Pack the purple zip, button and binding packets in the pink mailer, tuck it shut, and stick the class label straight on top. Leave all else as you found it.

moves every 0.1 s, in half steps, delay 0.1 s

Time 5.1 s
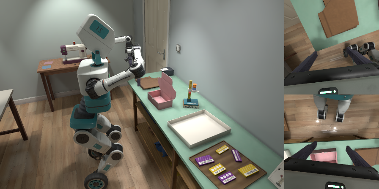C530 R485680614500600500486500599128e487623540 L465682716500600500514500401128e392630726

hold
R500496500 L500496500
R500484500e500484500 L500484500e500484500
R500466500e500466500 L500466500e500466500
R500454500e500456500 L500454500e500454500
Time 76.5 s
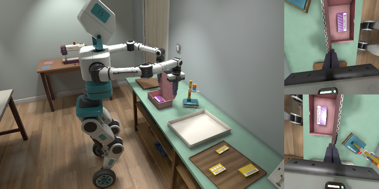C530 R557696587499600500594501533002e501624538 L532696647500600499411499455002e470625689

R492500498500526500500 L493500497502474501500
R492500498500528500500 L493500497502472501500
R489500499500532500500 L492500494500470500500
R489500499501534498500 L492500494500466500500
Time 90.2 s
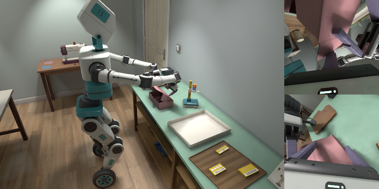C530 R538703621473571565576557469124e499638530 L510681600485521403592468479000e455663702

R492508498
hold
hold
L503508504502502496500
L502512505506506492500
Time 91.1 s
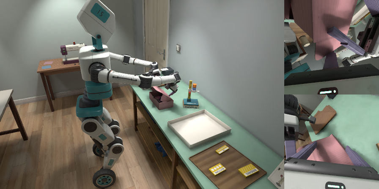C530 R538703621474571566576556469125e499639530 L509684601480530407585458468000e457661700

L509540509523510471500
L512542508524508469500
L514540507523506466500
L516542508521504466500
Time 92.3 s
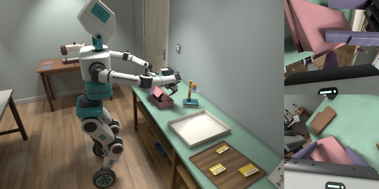C530 R538703622474570567575558469125e499639530 L512705602507568427543432440000e456654706

L531510515509498476500
L522504510506500483500
hold
L509496504
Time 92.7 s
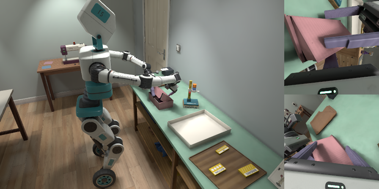C530 R538703622473570566575559469124e499639530 L517708604520570432530429436000e455654707

hold
hold
hold
R495510496 L506496505499500502500
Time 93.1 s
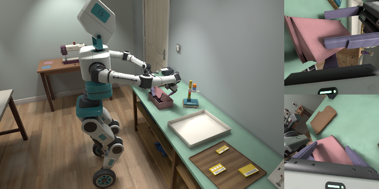C530 R538703622473570566575559469124e499639530 L517708604520570432529429436000e455654707

R497510496 L508498506497498505500e505492498
R501512498498500499500 L511500505497498512500e508496493
R503512499498502499500 L511500505494500517500e509504486
R505512498496502498500 L511500505494500513500
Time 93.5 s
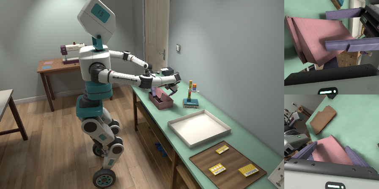C530 R538704622473570567574559468124e499639531 L518708605515570430535430437000e456653706

R504514500496502498500 L511502505
R501518498495500497500 L509502504503500493500
R497524496 L509502504508500484500
R497526496493498497500 L509498504508500479500
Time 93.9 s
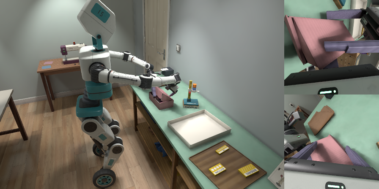C530 R539706622475571566574558466124e499640532 L519709605515570430535430438000e457654705

R495526496489498495500 L509498504508500479500
R495526496486498493500 L506496505506500483500
R495528496486498493500 L505496504505500485500
R495528496486498493500 L505494504505500489500
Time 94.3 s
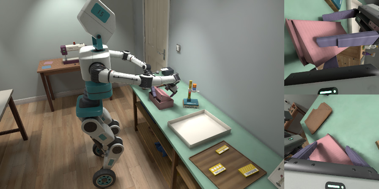C530 R539709623477575562575554462124e500639533 L519710605524571433526429434000e456653707

R495526496486496493500e504482515 L504494502504500491500
R495526496484496492500e504484515 L504494502
R495526496484496492500e501486512 L503494504
R495526496486498493500e502494510 L501494503
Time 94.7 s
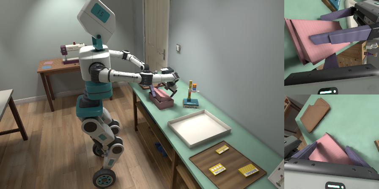C530 R539711623479580556576549458124e500637536 L519710605527571435523430433000e455652708

R495526496487498494500e499494506 L502494501500500500500
R495526496489498495500 L502496501498500504500
R495526496489500495500 L502496501498500504500
R495526496489500495500 L504496502499500502500
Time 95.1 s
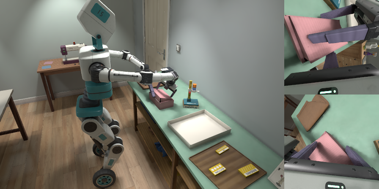C530 R539712623480583552578546457124e501635537 L517710604526571434525430434000e455652708

R495524496490500497500 L505494503497500501500
hold
hold
R497520496
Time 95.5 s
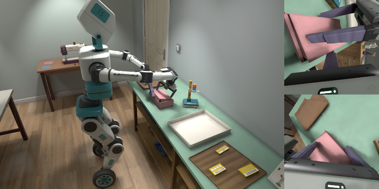C530 R539713623481584550579544456124e501635538 L517709604524570433526429434000e455653708

hold
hold
L505496503502500496500
L504494502503500493500
R497520496 L499494502504500491500
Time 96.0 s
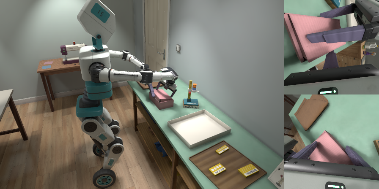C530 R539713623481585550579544456125e501635539 L517709604525571434525429434000e455653708

L496494500506500487500
R499516497495502497500 L494490499506500487500
R499512497495502497500 L491484500506500492500
R501510498494500499500 L490474506507500503500e508472502
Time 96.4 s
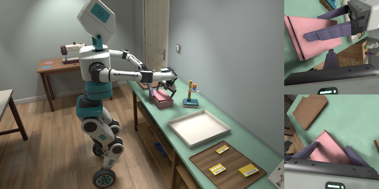C530 R539715623482586548579542455124e501635539 L516707604531571437519430431000e454651709

R502510496 L493466514511498514500e517456497
L502466523515498520500
R502508496497502496500 L511472528516500521500
L519490529518500518500
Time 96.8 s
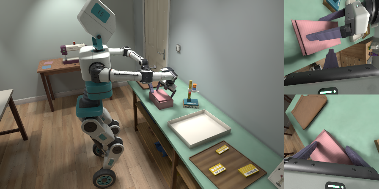C530 R539715623481586547579542455124e501635540 L515700608524579444527439425000e457643709

L525510527517500510500
L520528518513500506500
L511538510
L505540504502500501500
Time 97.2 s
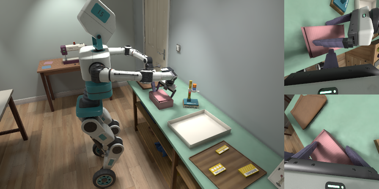C530 R539715623482587547579541455124e501635540 L519702613518586452531449420000e461640704

L501534503
L502528501
L502524501
L502520501
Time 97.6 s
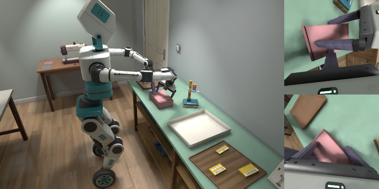C530 R539716622483587546579540454124e501635540 L520710613518586453531450419000e461643703

L502516501
hold
R502500501499500502500 L502514501
hold
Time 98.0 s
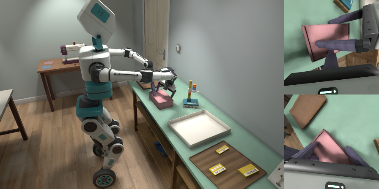C530 R539716622483587546579540454124e501634540 L520711613518586453531449419000e461645703

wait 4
R503502499
hold
hold
hold
R504496500 L500502500
R508488502500502500500 L500492504502498501528e501486503
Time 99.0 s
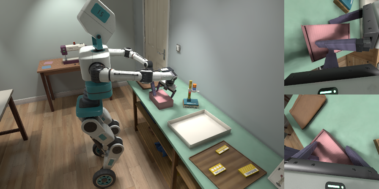C530 R539716622482587546579540454124e501635540 L520711613518586453531449419000e461645703

R510472503495508502500 L498476514501496498500
R508460502491516505500 L494462531498492495500
R507452499487524505500 L490464557497484492500
R504450491484528506500 L487474578495478491500
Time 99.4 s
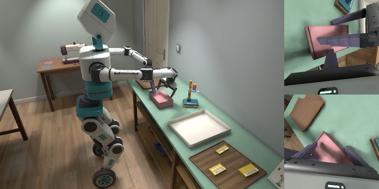C530 R541710623484588544575540448124e501631541 L519707617521586453533449420000e459641707

R504450482484530506500 L485480592493474488500
R508454470483530507460 L484484599493474488500e411492575
R509456458483530507460 L483484601494474488500e409488565
R511460450483530507460 L483486601495472487500e404492556
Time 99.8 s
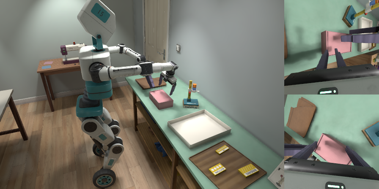C530 R542700619488593536560535428124e500620541 L516702636537581455542442430028e443640723

R512464448484528506460 L483486601495472487500e399496549
R510468452486526507460 L485486601493472488500e399488540
R507476461488520506460 L491488602493472488500e407488529
R505484476492512503460 L498492601495472487500
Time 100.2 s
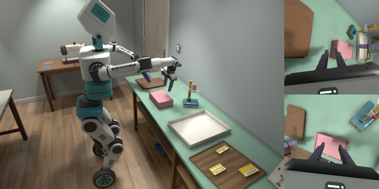C530 R545691608491596527541528413051e499612537 L513698658554575461549435443028e421637734

R502492487496506503468 L508496599495470487500
L515500598493470486500
R500502500 L522502597493470486500
L529504598493468486500
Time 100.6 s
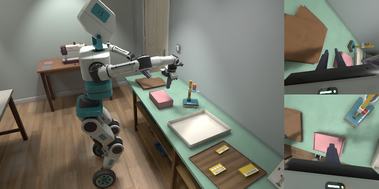C530 R545689604491597524534526410000e498610536 L513697678567568470553428455028e404636737

L532506595493468486500
L534508596494468484500
L533508598494466484500
L533506598493466483500
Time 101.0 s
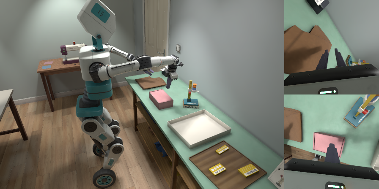C530 R545689604490597524535526410000e498611537 L520698701581557486553419474028e399637738

L533506598493468483500
L531506597493468486500
L531506597493466486500
L531506597493466483500e511548490
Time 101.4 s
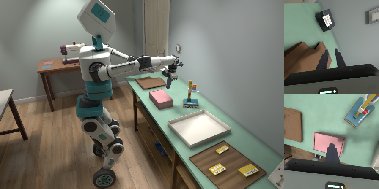C530 R545689605490597524535526410000e498611537 L527700723588547504547412491028e400642737

L530508596494468484500e511560485
L527512593493470486500e514568480
L527516577494474488500e517572475
L524522560497480492500e518570471
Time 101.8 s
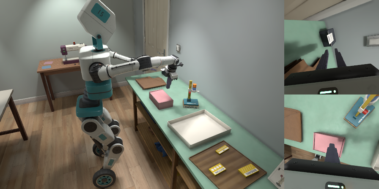C530 R545689605490597524535526410000e498611537 L534702744590538523537407506028e402654734

L519522535498488495500
L511518514
L507508503501498498500
hold
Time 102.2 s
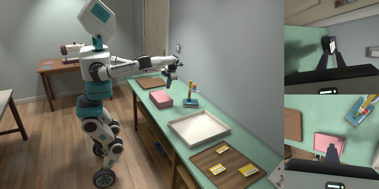C530 R545689605490597524535526410000e498611537 L538706753589535531533406511028e405664729

L500500500
hold
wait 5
R498500499
hold
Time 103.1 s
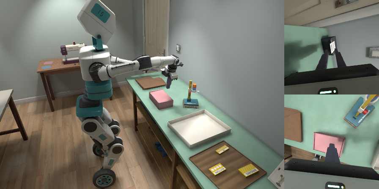C530 R545689605490597524535526410000e498611537 L538707753589534531532406511028e406665729

hold
hold
L510502503
L521506508e520514490
L535510510e535522483
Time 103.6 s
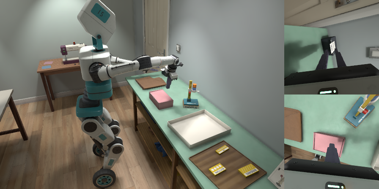C530 R545689604490597524535526410000e498611536 L539707753589534531532406511028e407665729

L542512514e543522479
L541510511e543518479
L533510509e536516480
L521508508500498500500
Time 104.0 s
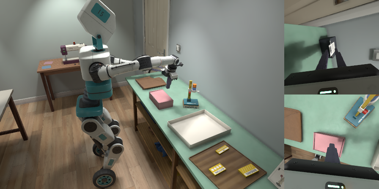C530 R545689604490597524535526410000e498610536 L548709755589534531532406511028e415670725

L513506506
hold
hold
hold
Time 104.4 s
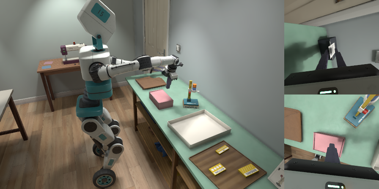C530 R545689604490597524535526410000e498610536 L551711757588534532532406511028e419671722

L500500500500500500472
hold
hold
hold
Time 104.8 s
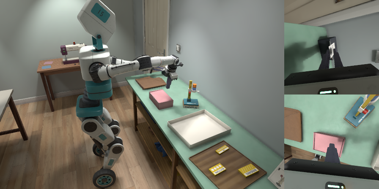C530 R545689604490597524535526410000e498610536 L551711757588534532532406511005e419671722

hold
hold
L500498500
L500492500
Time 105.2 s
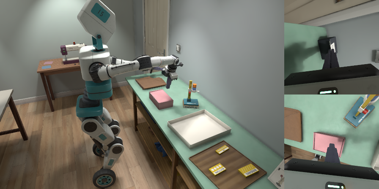C530 R545689604490597524535526410000e498610536 L551710757589534532532406511000e419671722

L500482500
L500470500
L497458496
L499450488
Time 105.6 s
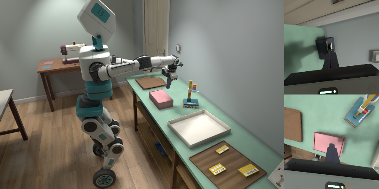C530 R545689604490597524535526410000e498610536 L551706757588534532532406511000e418669724

L499456469
L500470440
L496484416
L495494400e496528485
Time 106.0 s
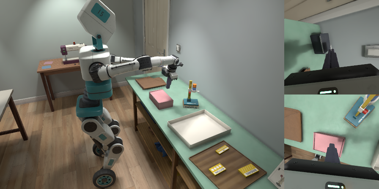C530 R545689604490597524535526410000e498610536 L550697747588534532532406511000e416667726

L496500392
L497502390
L495502389e510552456
L495500389e515552450
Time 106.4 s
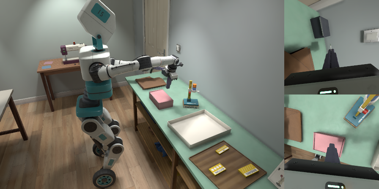C530 R545689604490597524535526410000e498611536 L549697723588534532532406511000e416675721

L495502389e520546450
L495502389e524540449
L495502389e525536448
L493500390e527534444
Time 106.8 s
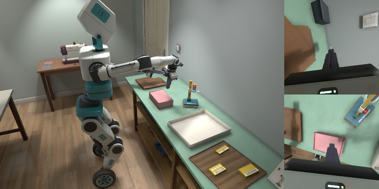C530 R545689604490597524535526410000e498611536 L548697699588534532532406511000e420685710

L490502391e525532439
L488502390e524530436
L485502391e522528435
L481502391e520524434
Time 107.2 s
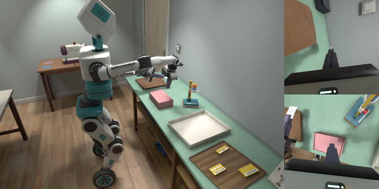C530 R545689604490597524535526410000e498610536 L546698675588534532532406511000e426692697

L478500392e517522433
L473500394e513520431
L470502395e511516430
L470502395e508512426
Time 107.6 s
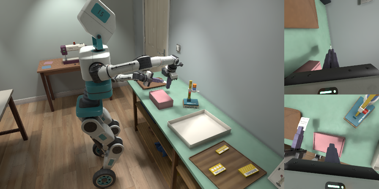C530 R545689604490597524535526410000e498611536 L540698651588534532532406511000e429697682

L469502394e507510426
L467502393e508508424
L468502396e505504425
L470502399e502498426
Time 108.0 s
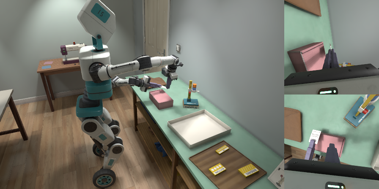C530 R545689604490597524535526410000e498611536 L534698631588534532532406511000e431700665

L474500415e502494436
L480500440e502496454
L489502468
L497502488
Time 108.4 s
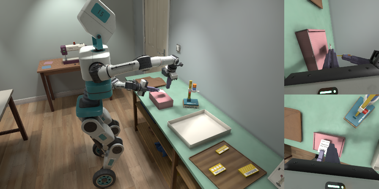C530 R545689604490597524535526410000e498611536 L528698612588534532532406511000e431699651

hold
hold
hold
hold
R497506507 L500506500
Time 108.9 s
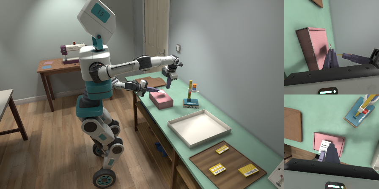C530 R545689604490597524535526410000e498611536 L528698611588534532532406511000e431699650

R491512514 L500514500
R484522524500502500500 L501526503500498500500
R481530531 L501532503
R480536533500502500500 L501532503
